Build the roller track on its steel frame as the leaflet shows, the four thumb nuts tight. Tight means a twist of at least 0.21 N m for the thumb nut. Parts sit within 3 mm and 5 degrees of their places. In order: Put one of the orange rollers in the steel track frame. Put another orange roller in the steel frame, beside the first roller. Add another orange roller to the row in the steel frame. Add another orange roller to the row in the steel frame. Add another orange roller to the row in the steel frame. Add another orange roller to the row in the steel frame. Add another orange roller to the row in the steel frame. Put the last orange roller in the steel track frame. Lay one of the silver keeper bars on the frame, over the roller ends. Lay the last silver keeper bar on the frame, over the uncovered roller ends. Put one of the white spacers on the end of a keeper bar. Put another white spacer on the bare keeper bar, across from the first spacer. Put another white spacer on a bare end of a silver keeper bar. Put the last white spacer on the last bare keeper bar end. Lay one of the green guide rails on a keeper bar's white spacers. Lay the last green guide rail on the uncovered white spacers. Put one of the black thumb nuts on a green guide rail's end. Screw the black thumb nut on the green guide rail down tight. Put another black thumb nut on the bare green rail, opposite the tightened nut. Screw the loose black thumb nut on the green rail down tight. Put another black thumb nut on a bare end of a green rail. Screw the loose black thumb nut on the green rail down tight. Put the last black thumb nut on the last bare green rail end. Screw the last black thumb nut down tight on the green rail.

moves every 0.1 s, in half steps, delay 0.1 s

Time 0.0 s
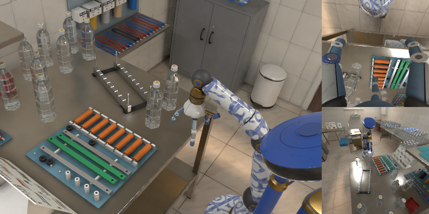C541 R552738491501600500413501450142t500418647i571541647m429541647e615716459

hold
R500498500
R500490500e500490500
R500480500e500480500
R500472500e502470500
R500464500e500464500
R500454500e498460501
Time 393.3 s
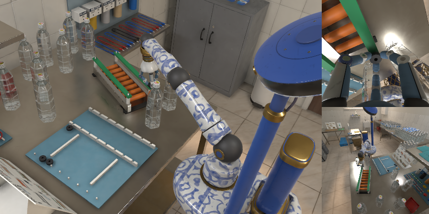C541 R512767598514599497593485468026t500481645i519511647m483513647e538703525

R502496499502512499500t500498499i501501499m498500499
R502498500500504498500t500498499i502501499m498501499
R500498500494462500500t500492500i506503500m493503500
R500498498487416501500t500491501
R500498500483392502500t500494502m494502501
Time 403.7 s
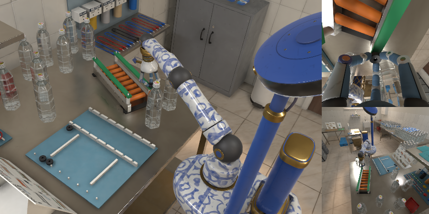C541 R513767598515599496593488534022t500482644i516510645m483512647e539703527

R500498498516604496500t500512496
R500498500509566496500
R500498500504524499500t500511496i481489488m518485487
Rt500508497i485491491m515487490
Rt500504499i490493494m510489493
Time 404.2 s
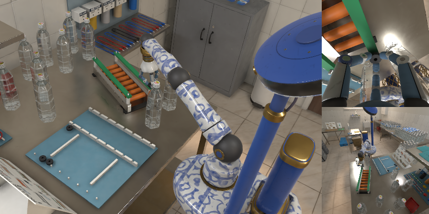C541 R513767598514599497595486474023t500482644i517510646m484512646e538703526

R500498498499500498500t500503499i492495496m508492495
R500498498500504498500t500501500i497498499m503497499
R500498498500510498500t500500499i500501500m500501500
R500498498502514499500t500499500i501501500m499501500
R502500500500504498500i501501499
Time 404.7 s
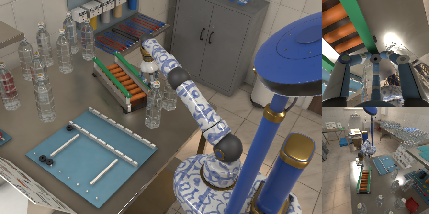C541 R513767598515599497593485468026t500480645i518511647m482513647e538703526

R502498500494460500500t500498500i501501499m498501499
R502498500487414501500t500496500i503502500m497501500
R500498500483392502500
R500498498483386502500i502501500m498501500
R500500500483386502500t500499501i502501500m497501500
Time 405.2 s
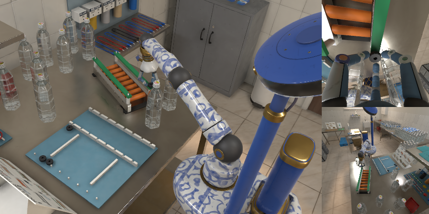C541 R513767598515599497595486530033t500476645i521513646m480514647e539703527

R500500500483386502500t500498501i502501500m497500500
R500500500483386502500t500498501
R500500500483386502500t500498501
R500500498483384502500i501500500
R500500500483386502500
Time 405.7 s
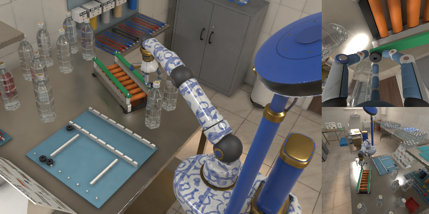C541 R513767598516599498519499598038t500473646i523514646m477514647e541702527

R500498500483388502500e504498501
R500498500483386502500
R500500500483386502500
R502500500483386502500
R500500500483386502500
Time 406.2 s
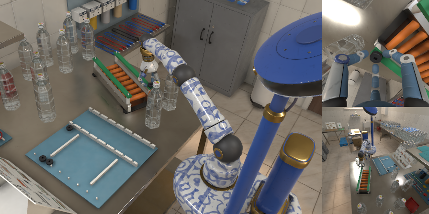C541 R513767598515599498424513563039t500473646i524514646m476514647e543700528

R500500498483386502500
R500500500483386502500
R502498500485394500500
R500500500490432499500
R499500498496474501500
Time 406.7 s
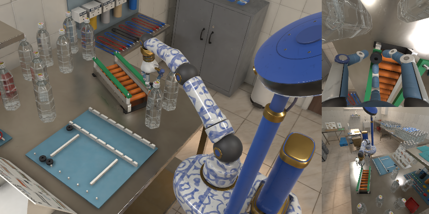C541 R513767598515599498406514468039t500473646i524514646m476514647e546699529

R500500500
hold
Rt500502500i498498500m502498500
R500498500500496500500t500505500i496497500m504497500
R500498500498490500500m504497500
